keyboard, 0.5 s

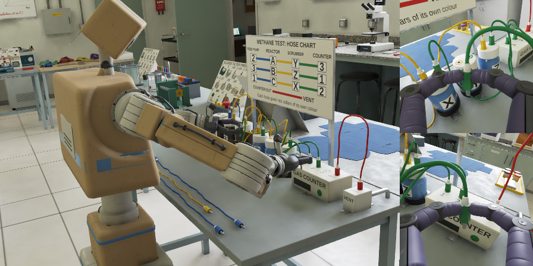R 288 484 1309, 66 15 74, 75 -17 -63, 7, tips 0 -13 130, 0 11 131. L 132 461 1617, 98 17 -14, -16 15 -98, 7, tips 0 13 130, 0 -11 131. Base. Camera 629, -2 28 96, 100 7 0

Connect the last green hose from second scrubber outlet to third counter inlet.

R> d36 f2 w15 i10 e17 l1 x7 L> d52 r10 s18 k7 q11 l7 x7
